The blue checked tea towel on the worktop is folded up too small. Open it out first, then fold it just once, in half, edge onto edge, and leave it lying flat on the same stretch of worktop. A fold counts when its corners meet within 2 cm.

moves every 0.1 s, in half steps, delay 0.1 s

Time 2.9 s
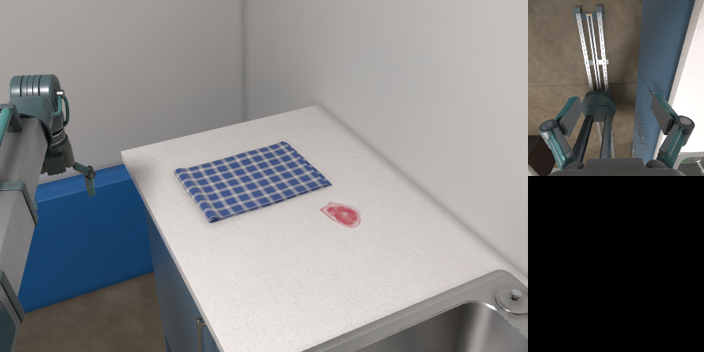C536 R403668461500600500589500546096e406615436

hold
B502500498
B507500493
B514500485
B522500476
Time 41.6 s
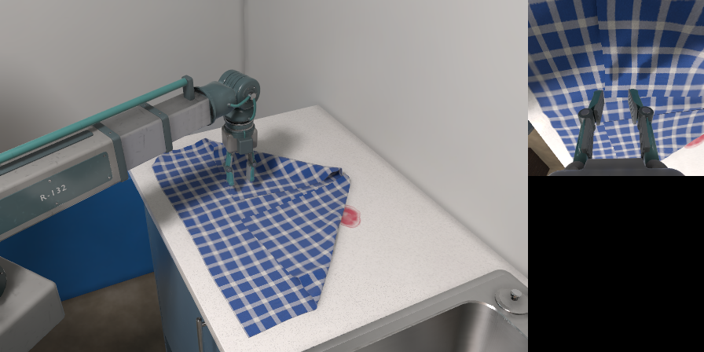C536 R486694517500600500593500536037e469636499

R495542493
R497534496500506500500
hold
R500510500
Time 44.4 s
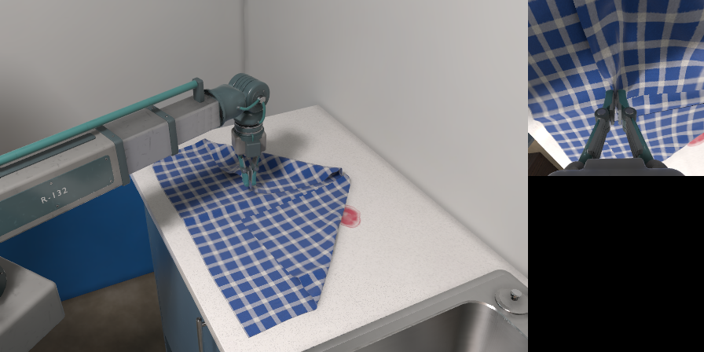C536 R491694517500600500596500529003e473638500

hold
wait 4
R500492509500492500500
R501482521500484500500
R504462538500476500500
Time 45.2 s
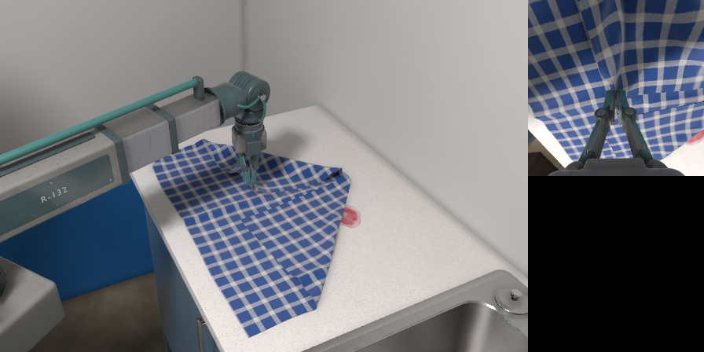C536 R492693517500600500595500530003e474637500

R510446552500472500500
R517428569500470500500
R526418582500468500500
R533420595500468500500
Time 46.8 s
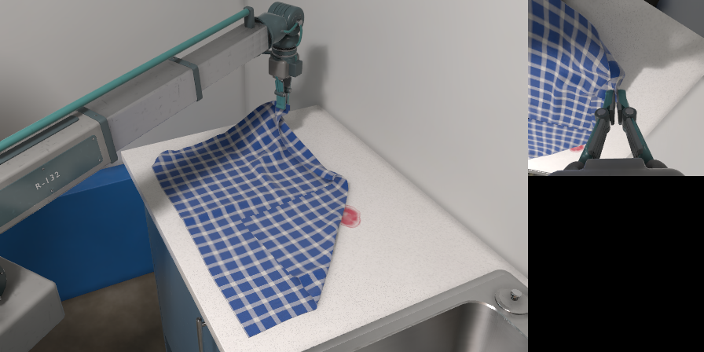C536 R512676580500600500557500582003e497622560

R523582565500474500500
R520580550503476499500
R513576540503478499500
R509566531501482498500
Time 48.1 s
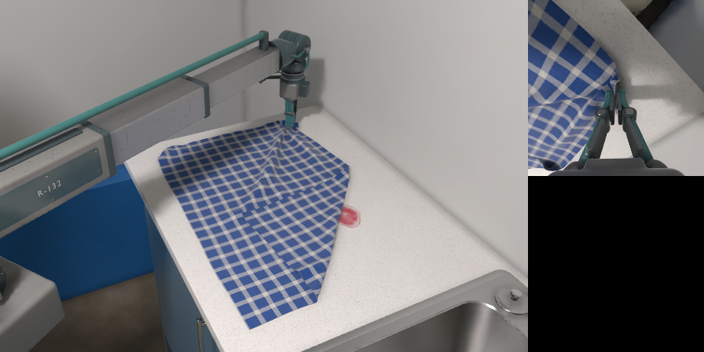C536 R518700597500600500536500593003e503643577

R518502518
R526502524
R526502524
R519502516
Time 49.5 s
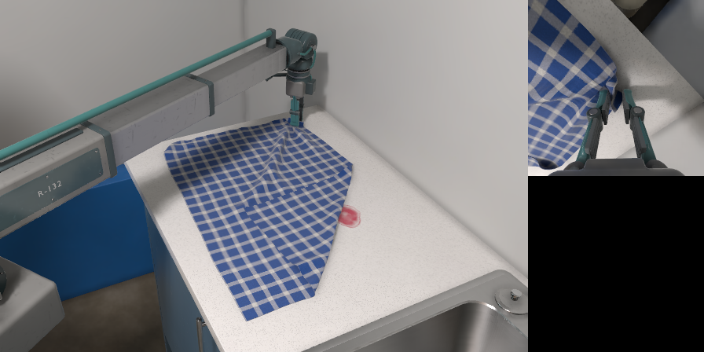C536 R522700601500600500536500593026e507643581

R498454499
R492436498500502500500
R481432493500514500500
R469440487500526500500
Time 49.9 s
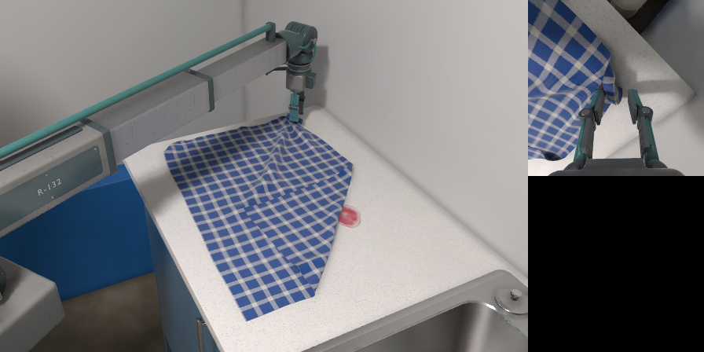C536 R522694601500600500536500593036e507637581

R456456480500538500500
R449466477500544500500
R445474477500548500500
R444478474500548500500
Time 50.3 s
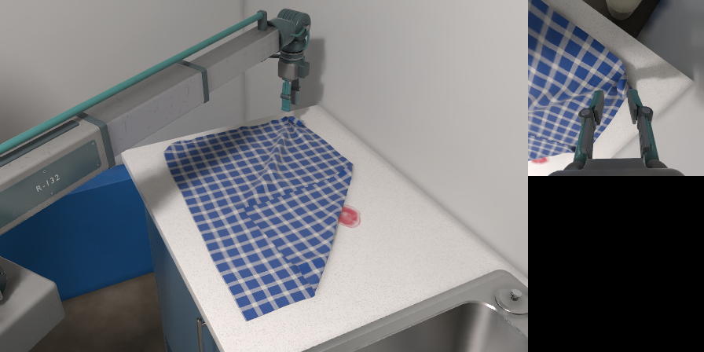C536 R516685598500600500551500586036e501630578

R444486474500548500500
R444492474500548500500
R443496476500548500500
R443498476500548500500
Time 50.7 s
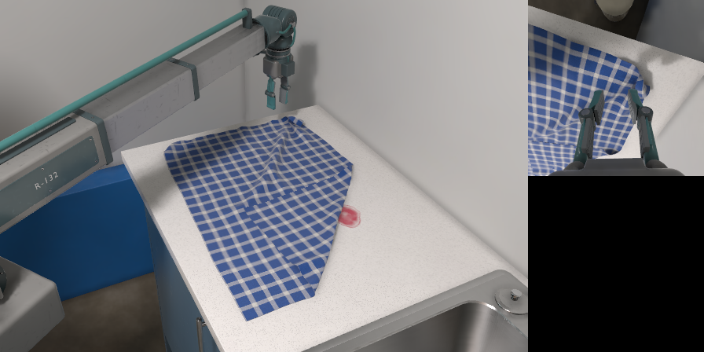C536 R507682594500600500573500569036e493627573

R443500476500548500500
R444500474500548500500
R444500474500548500500
R443500476499548502500
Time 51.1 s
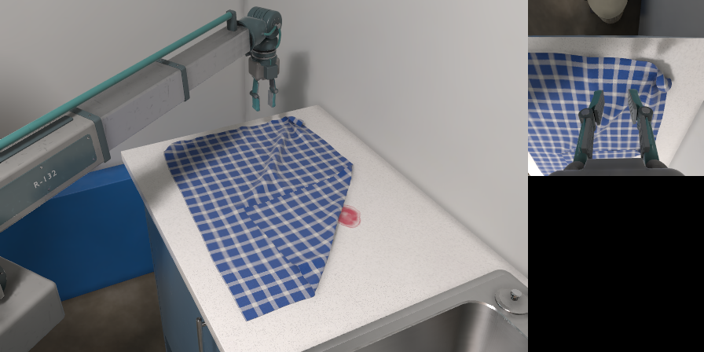C536 R498682590501600500588499547036e484627569

R443500476499548502500
R443500476500548500500
R444500474500548500500
R444500474500548500500
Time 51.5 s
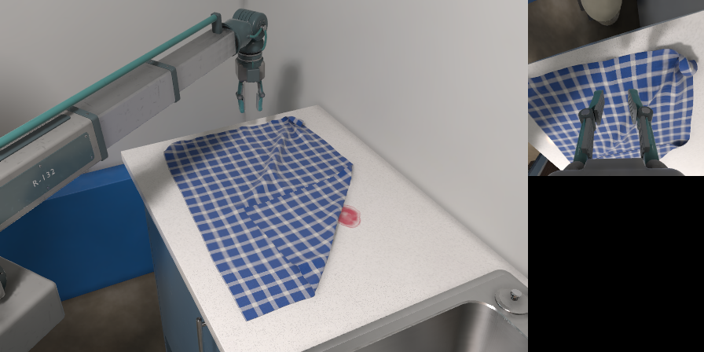C536 R488682586500600500598500521036e475627565

R444500474500548500500
R443500476500548500500
R443500476500548500500
R443500476500548500500
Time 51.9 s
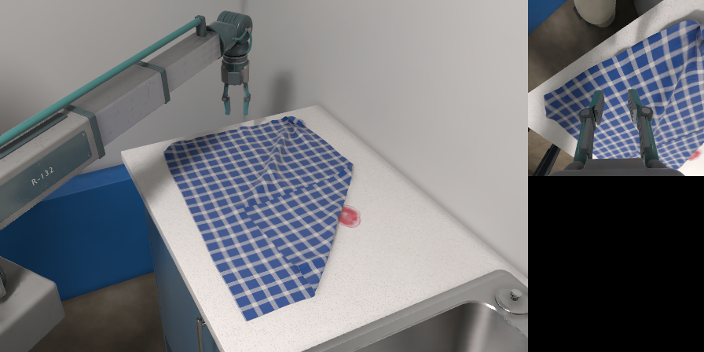C536 R479682582501600500600499494036e466627560

R444500474500548500500
R443500476500548500500
R444500474500548500500
R445500475499548502500
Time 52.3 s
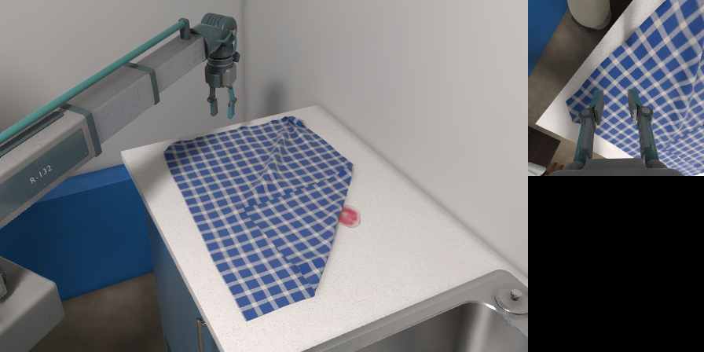C536 R470682578501600500595499468036e458627556

R445502475501548503500
R443504476502548501500
R443508476500548500500
R443514476500548500500
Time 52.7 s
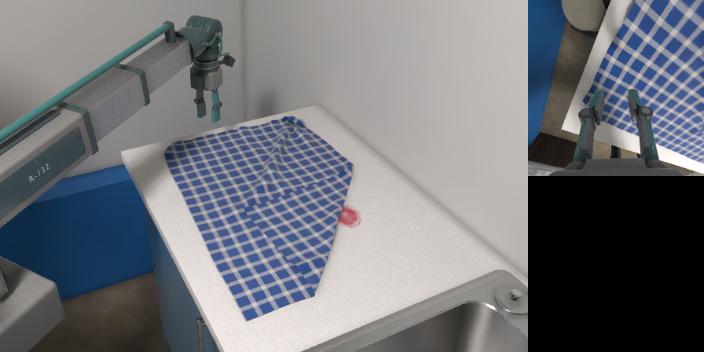C536 R461682574500600500582500443036e450627551

R444524474500548500500
R444530474500548500500
R447534476500544500500
R454532479499538502500
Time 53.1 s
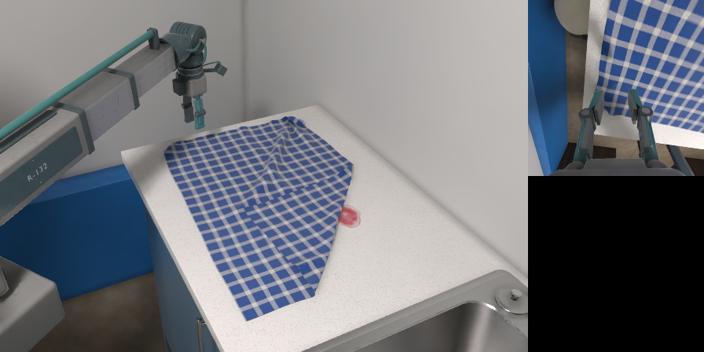C536 R452685569500600500564500423036e441630547

R465528485499530502500
R474520489500522500500
R485512495500514500500
hold
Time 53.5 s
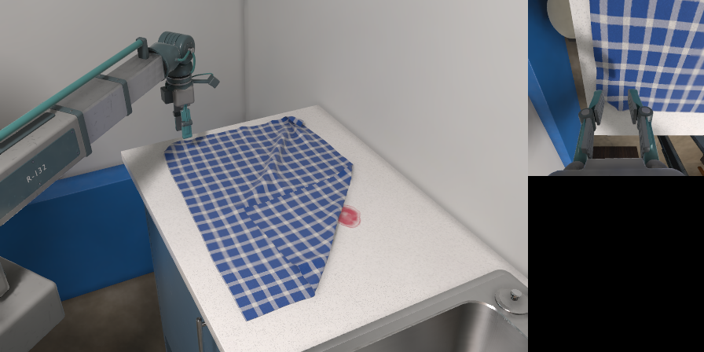C536 R445690567500600500548500412036e435634544

R498502499
hold
hold
R496512507500502500503
R493524514498504499500
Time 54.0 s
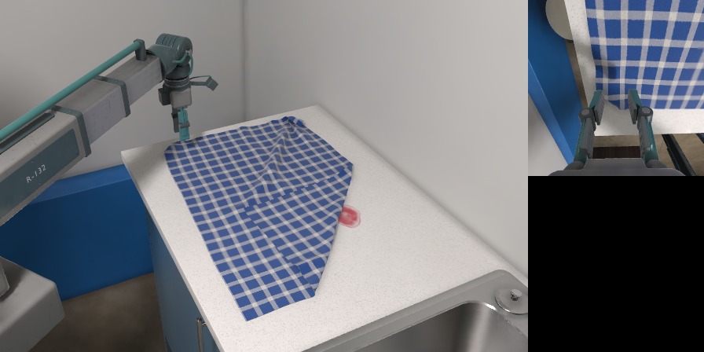C536 R444691566500600500546500411036e434635543

R488538523496506498500
R488544528495508497500
R490540524
R494534517
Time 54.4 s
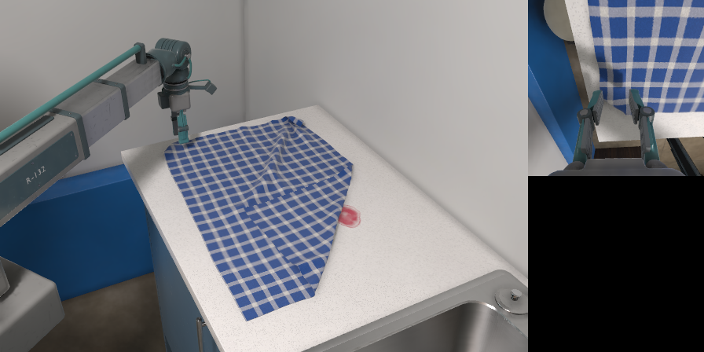C536 R443696569501600498543498410039e433639547

R496528509498502499500
R498524504
R499516502
hold
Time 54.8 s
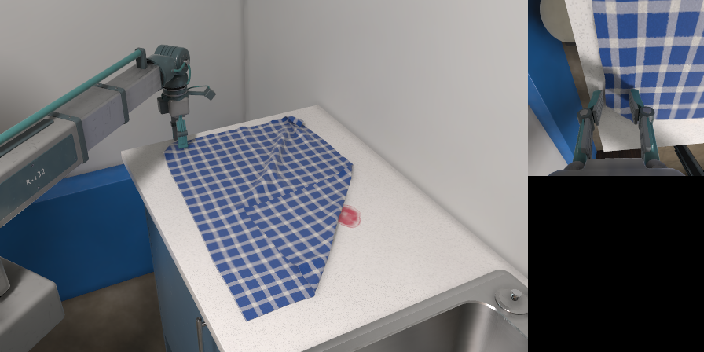C536 R442701571501600497541496409039e432644550

hold
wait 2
R504502491498500499478
R508502484496500498500
R507502481495500497500
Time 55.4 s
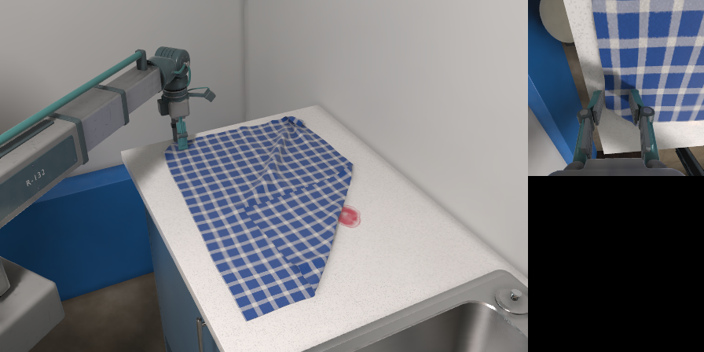C536 R442702571501600497541497409039e432644550

hold
hold
hold
hold
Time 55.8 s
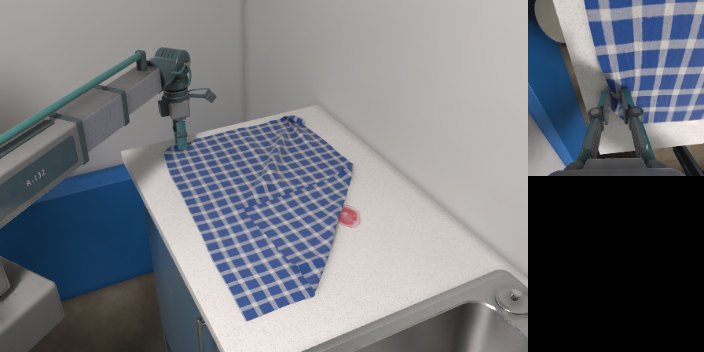C536 R443702569502600495541495409017e432644549

hold
hold
hold
R503504495500500500492
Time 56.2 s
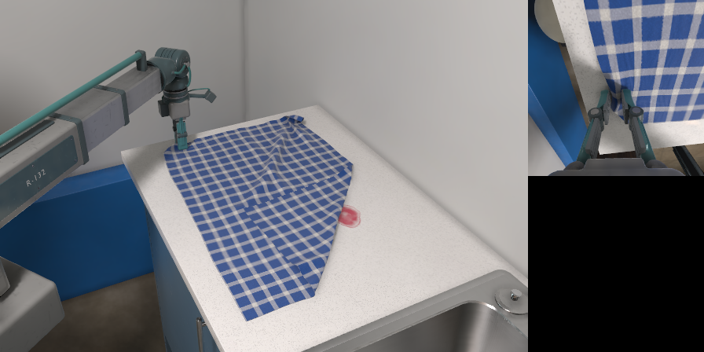C536 R443702569502600495541494409017e432644549

R505504489500500500492
R506504487500500500492
R505504489500500500493
hold
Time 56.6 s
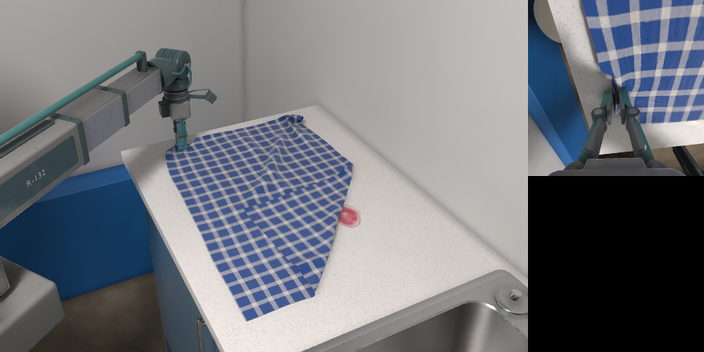C536 R443702568502600495541495409008e433644548

R502500496
R503488495505500503500
R504472493509500504495
R505456489509500504500
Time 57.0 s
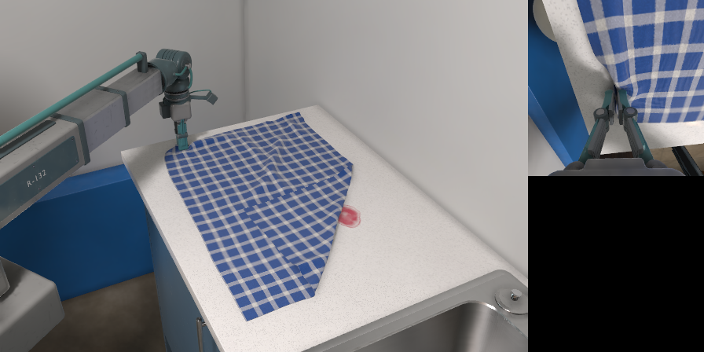C536 R444701567502600496541495409004e433644546

R505448489
R504460491
R503478495502500501500
hold
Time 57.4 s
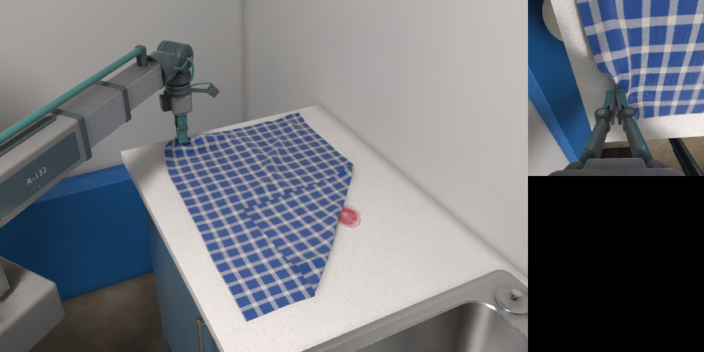C536 R445694565500600499541499409002e435638543

hold
hold
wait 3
R498490504
R496478507
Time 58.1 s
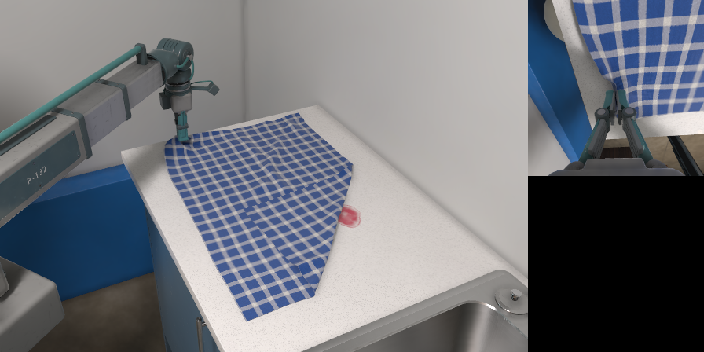C536 R445693565500600500541500409002e435637542

R495464511
R495460511
R496462512
R497468510
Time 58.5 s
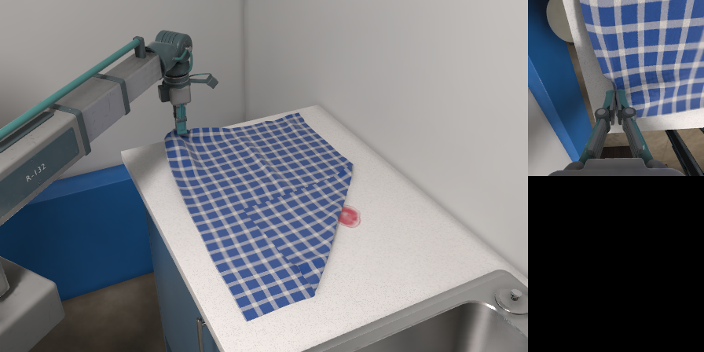C536 R444688567500600500541500409002e434633543

R499480506
R498490504
hold
hold
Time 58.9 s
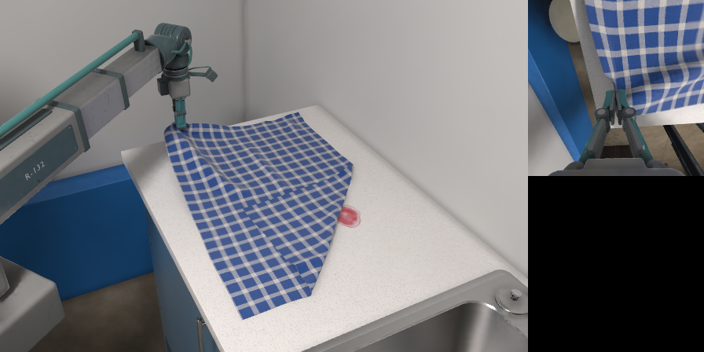C536 R444685568500600500541500409002e434630545

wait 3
R501506498509500504500
R502514496520500510500
R503522495530500515500
R503526495536500518500
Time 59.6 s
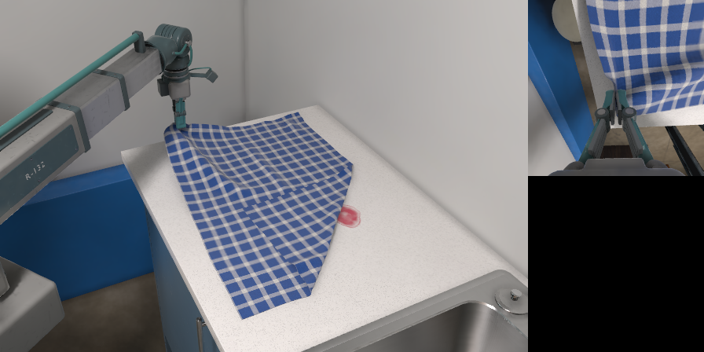C536 R444685568498600504541504409002e435630543

R503526495539500520500
R505528494539500520500
R507528490532500516500
R510530485523500512500
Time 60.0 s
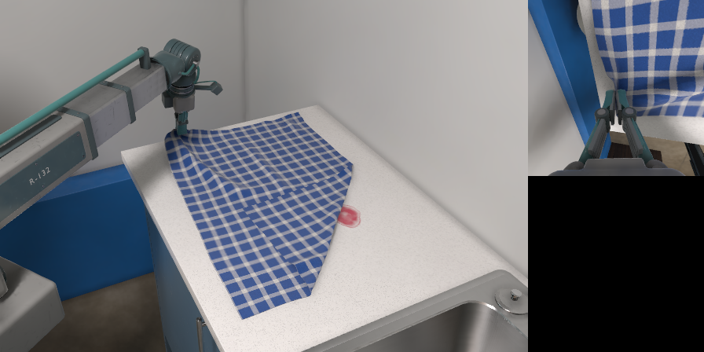C536 R444690567488596524539527412002e440636531

R511532483
R514532480
R513532479
R513528482
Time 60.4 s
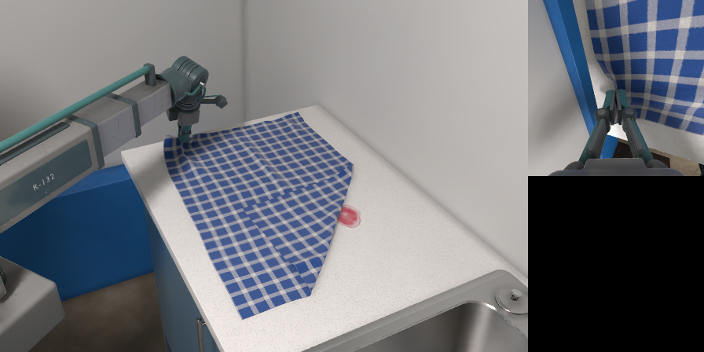C536 R446695564483593533538537415002e443642524

R509520487
hold
hold
hold
